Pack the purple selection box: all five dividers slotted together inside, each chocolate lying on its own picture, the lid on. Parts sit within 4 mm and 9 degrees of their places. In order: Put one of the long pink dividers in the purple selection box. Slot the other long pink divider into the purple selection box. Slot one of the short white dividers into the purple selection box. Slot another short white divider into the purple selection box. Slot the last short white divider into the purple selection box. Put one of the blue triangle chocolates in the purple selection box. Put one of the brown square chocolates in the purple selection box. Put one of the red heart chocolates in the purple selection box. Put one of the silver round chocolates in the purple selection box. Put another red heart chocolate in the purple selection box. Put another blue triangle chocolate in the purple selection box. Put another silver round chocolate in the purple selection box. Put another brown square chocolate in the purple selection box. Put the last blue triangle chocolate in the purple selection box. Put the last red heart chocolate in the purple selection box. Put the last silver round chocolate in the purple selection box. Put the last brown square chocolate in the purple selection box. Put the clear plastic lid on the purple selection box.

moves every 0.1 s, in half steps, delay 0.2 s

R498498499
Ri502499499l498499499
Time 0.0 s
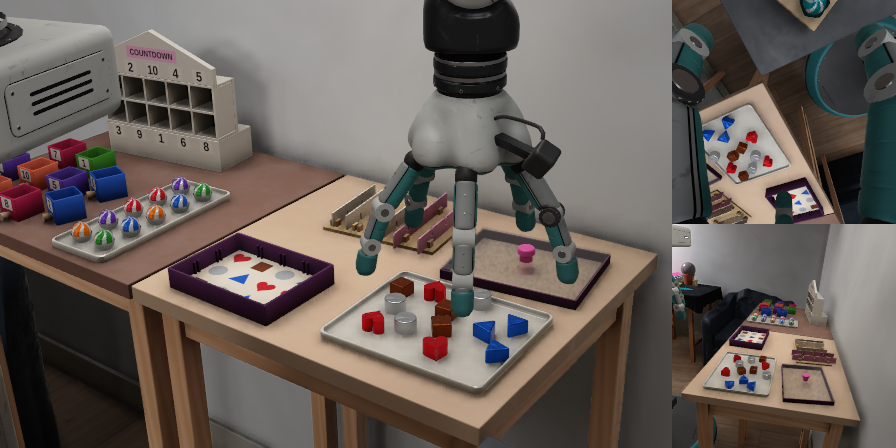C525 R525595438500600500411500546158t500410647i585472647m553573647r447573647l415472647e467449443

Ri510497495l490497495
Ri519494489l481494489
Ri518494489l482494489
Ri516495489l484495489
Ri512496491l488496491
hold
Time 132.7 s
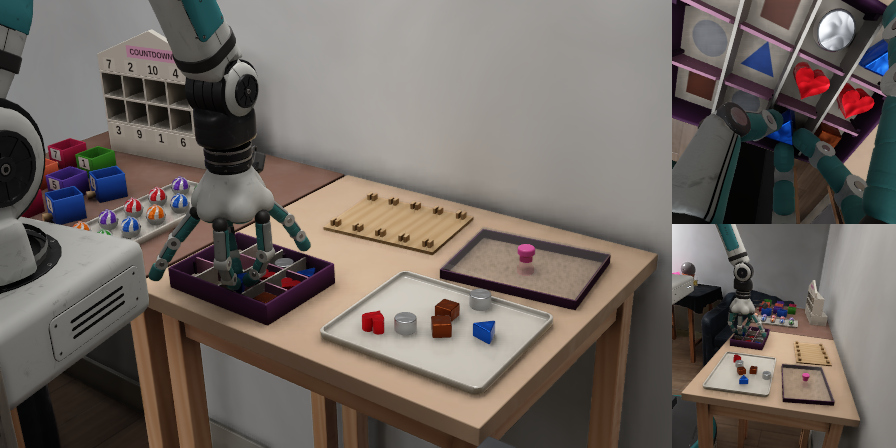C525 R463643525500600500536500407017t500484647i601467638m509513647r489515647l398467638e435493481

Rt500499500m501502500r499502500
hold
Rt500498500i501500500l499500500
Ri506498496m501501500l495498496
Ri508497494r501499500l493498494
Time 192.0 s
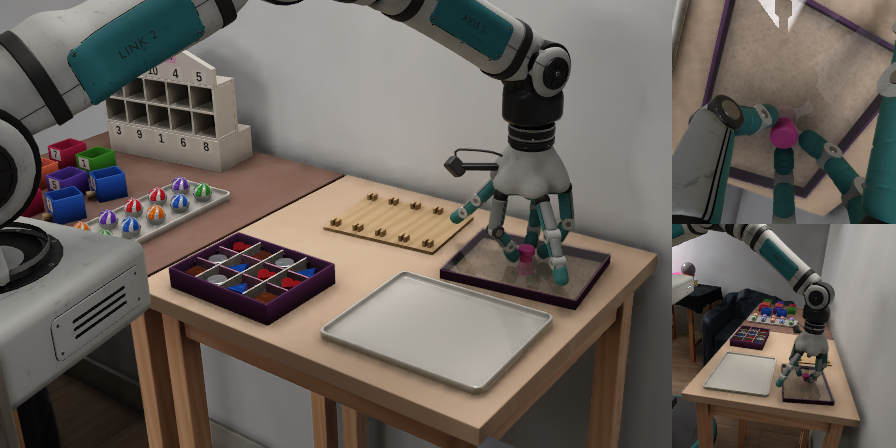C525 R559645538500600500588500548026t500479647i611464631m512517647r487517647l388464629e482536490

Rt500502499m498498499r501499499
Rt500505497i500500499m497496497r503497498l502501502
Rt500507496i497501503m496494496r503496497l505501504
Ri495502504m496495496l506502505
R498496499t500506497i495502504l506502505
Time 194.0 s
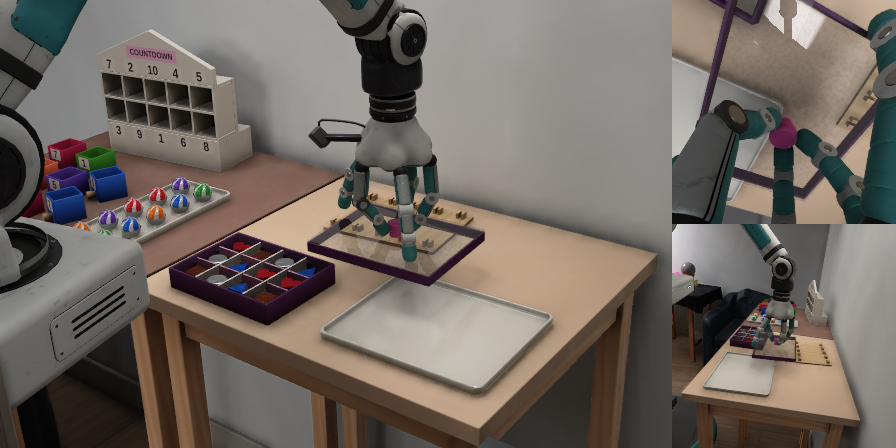C525 R512633537501600500591500542019t500483647i594470643m510514647r489514647l406470643e456504485

R389498496
R391500495500504500500
R395500496500504500500
R408502495
R425504496499502502500
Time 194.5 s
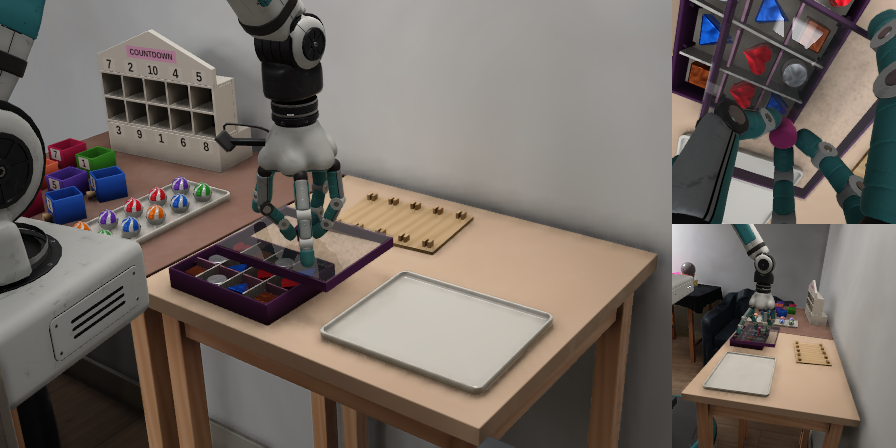C525 R481633536501600500592499539019t500483647i593470643m510514647r489514647l406470643e441495482

R449508498499504502500
R471510496
R488506497
hold
hold
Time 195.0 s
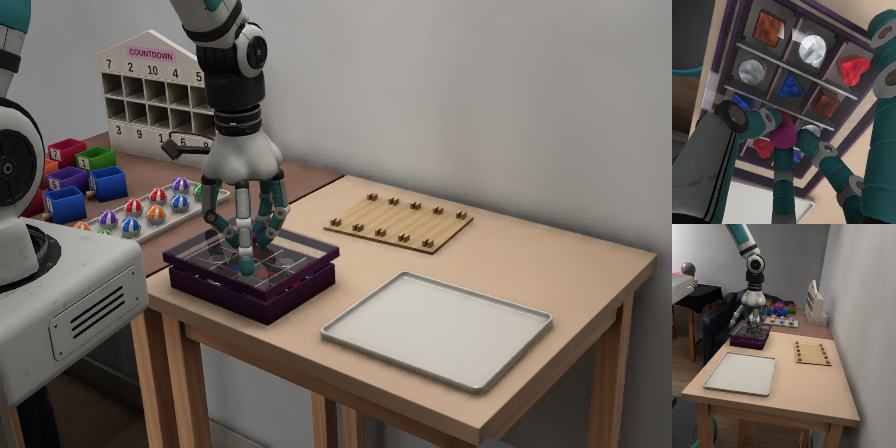C525 R466635536500600499593500537019t500483647i593470643m510514647r489515647l406470643e434493482

R502498496502500501500
hold
hold
hold
hold
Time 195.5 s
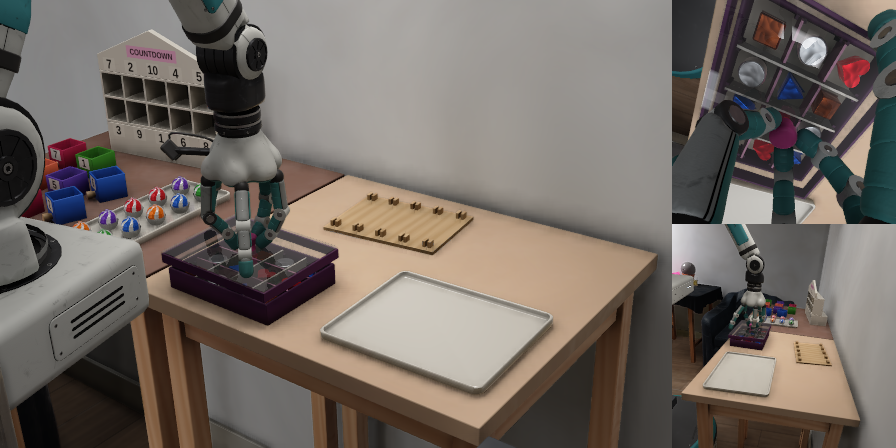C525 R466636536500600500593500537019t500483647i593470643m510514647r489515647l406470643e434493481

hold
R503498497
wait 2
R499498497
hold
R499500497
R501504498
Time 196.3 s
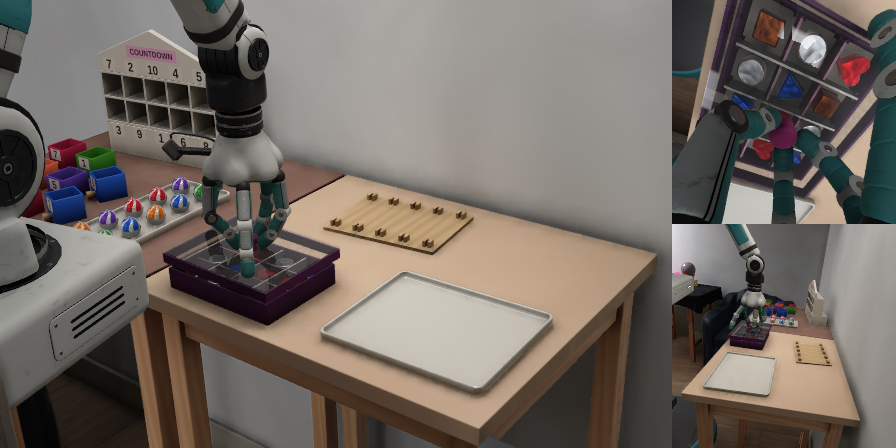C525 R466636536500600500593500537019t500483647i593470643m510514647r489515647l406470643e434493482

R501508498m498495498r504496498
R500510496
R500510496
R501508498
R501508498
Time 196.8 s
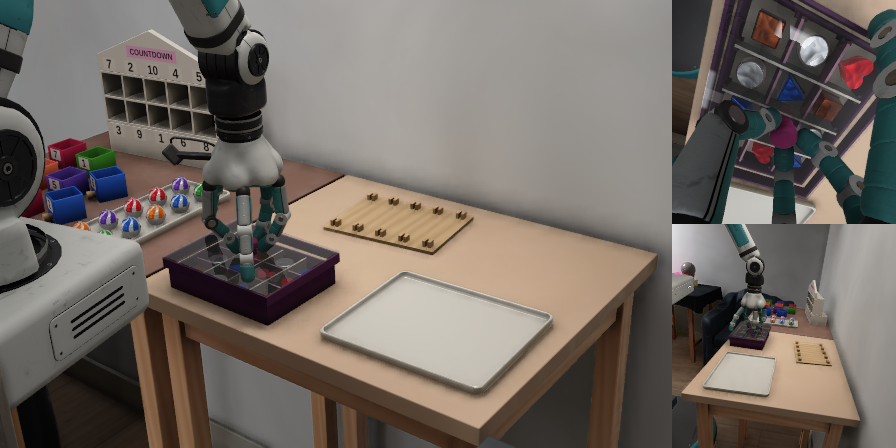C525 R466638535500600500593500537019t500483647i593470643m511514647r490515647l406470643e435493483

R501510498
R501510498
R501508498
R501506498
R499506497
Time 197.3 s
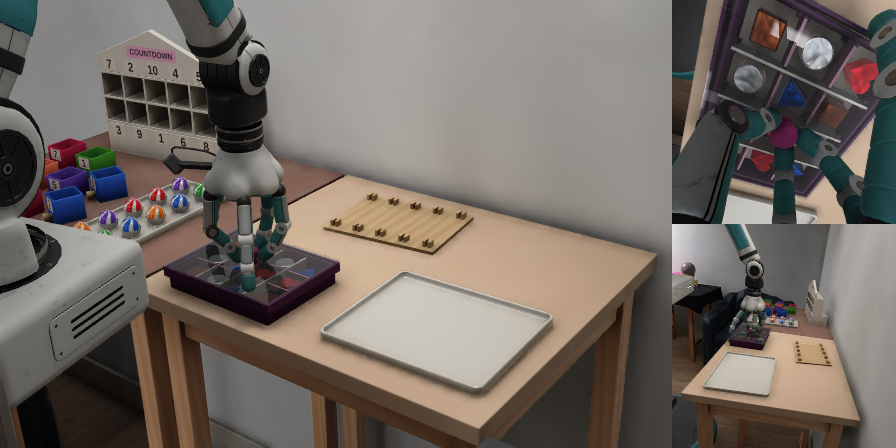C525 R466641535500600500593500537019t500483647i593470643m511514647r490515647l406470643e436495485

R499506497
R501498498
hold
hold
hold
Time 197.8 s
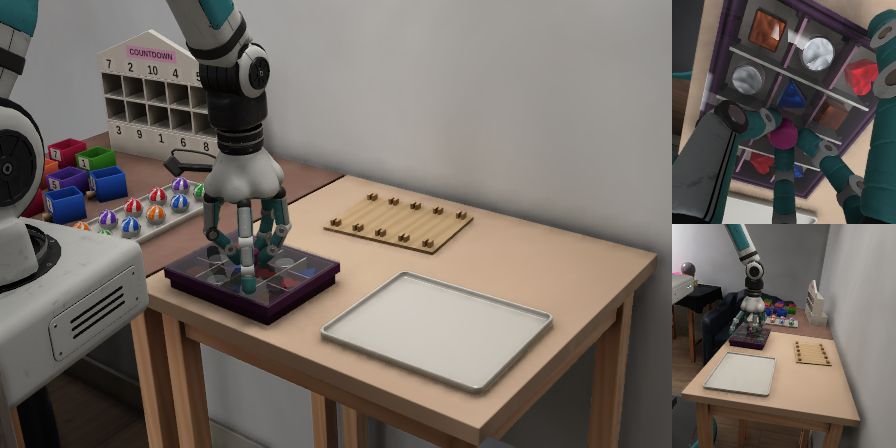C525 R466641535500600500593500537019t500483647i593470643m511514647r490515647l406470643e436495485

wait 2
R499500497m496496498r502496498
Rt500503499m498498499r501498499
Rt500499500m501500500r501500500
Rr500501500
Rt500499500m501501500
Rt500499500r499501500
Rt500498500m501502500r499501500
Rt500495499i502499499m503505499r496504499l498499499
Rt500493499i510497494m504506499r495506499l490497494
Rt500495500i514495491r496504500l486495490
Ri514495490l486495490
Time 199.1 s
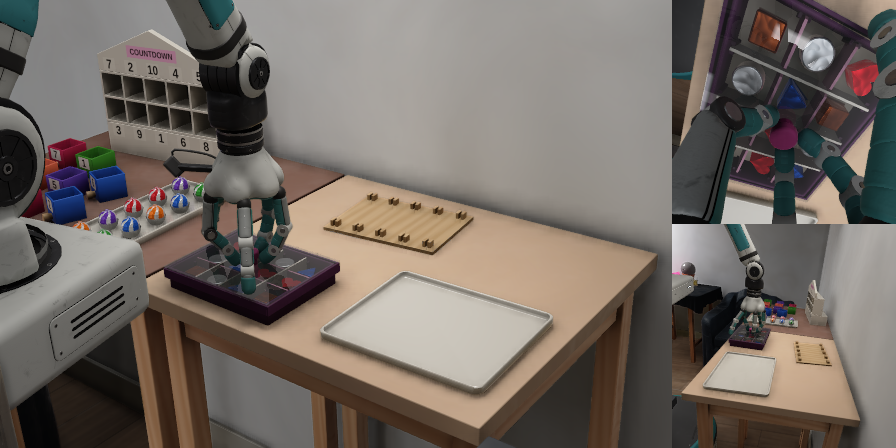C525 R466641535500600500593500537026t500479647i594470642m513516647r488517647l406470643e436495485

Ri509497493m500501500l490497492
Ri506498495l494498495
hold
hold
R501494498i501500499l499500499
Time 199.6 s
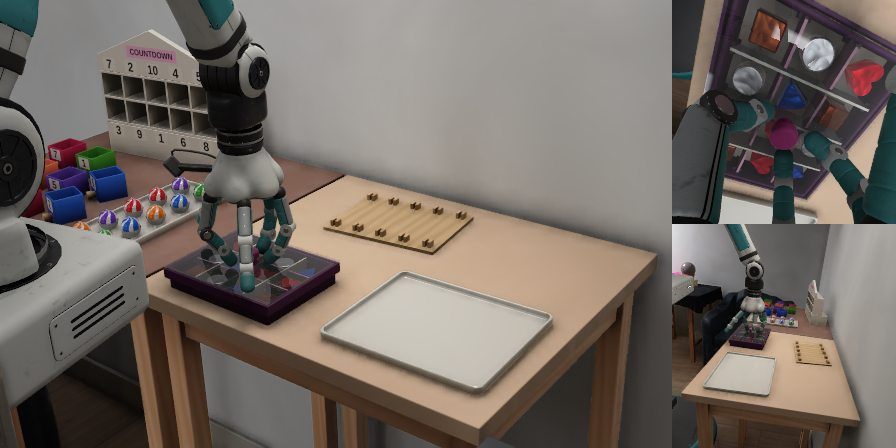C525 R466641535500600500593500537036t500474647i610464631m516521647r484521647l389464631e436495485

R501492498
R501480498
R499466497
R499448497
R501432498
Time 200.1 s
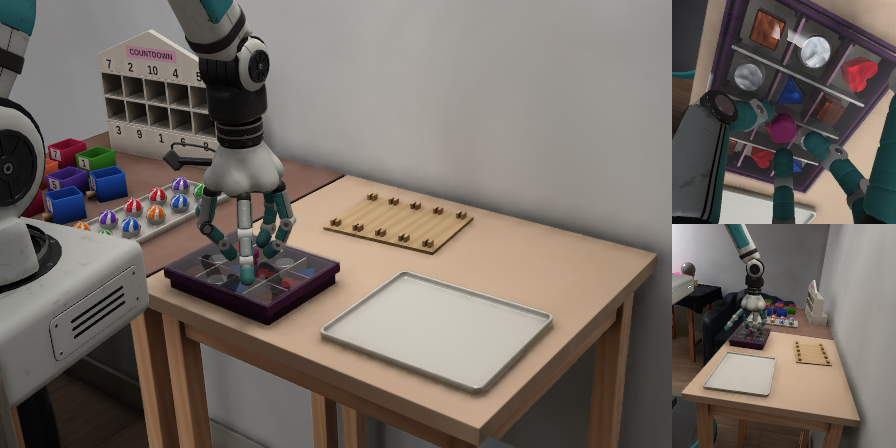C525 R466638536500600500593500537036t500474647i612463629m515521647r484521647l388464629e435494484

R501432498
R501444498
R501466498
R501486498
hold
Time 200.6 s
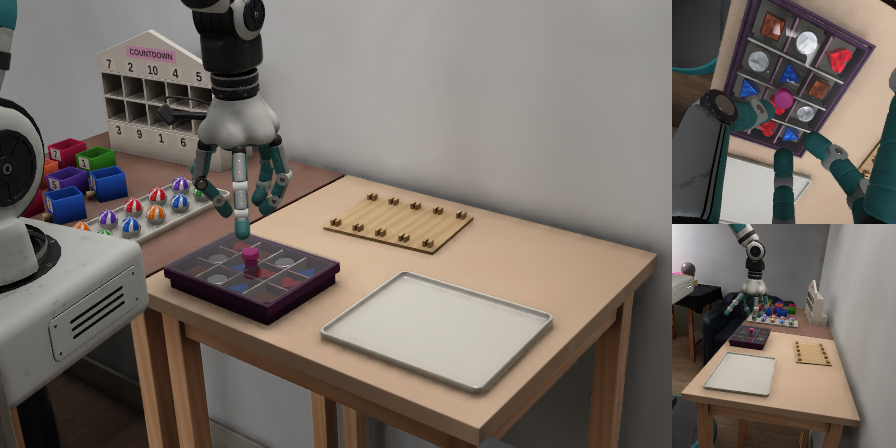C525 R466622536500600501593500537036t500474647i613463629m515521647r484521647l387464629e429489473

hold
hold
hold
hold
hold
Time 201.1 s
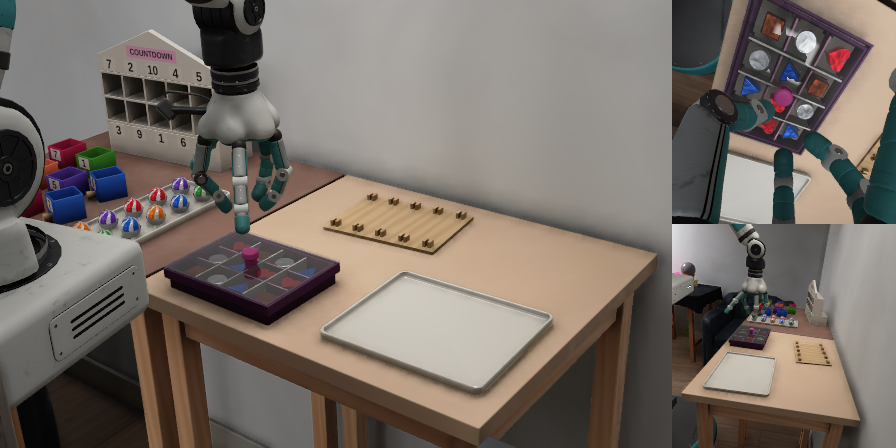C525 R466622536500600500593500537036t500474647i613463629m515521647r484521647l387464629e428488473

hold
hold
hold
hold
hold
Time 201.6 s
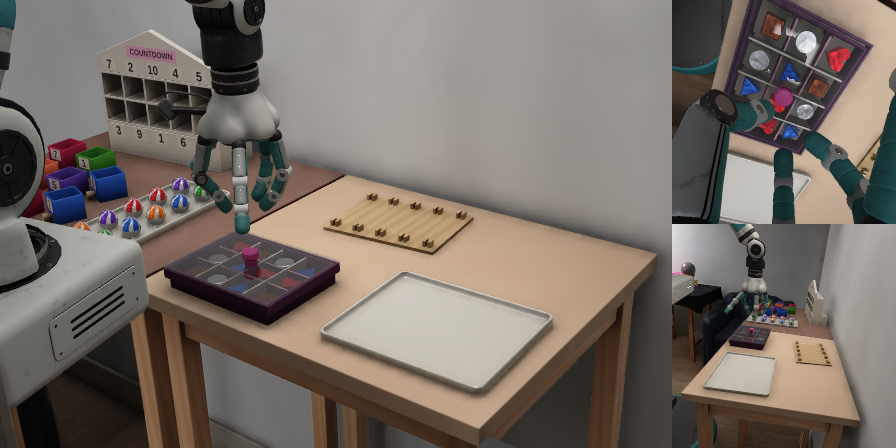C525 R466622536500600500593500537036t500474647i613463629m515521647r484521647l387464629e428488473

done
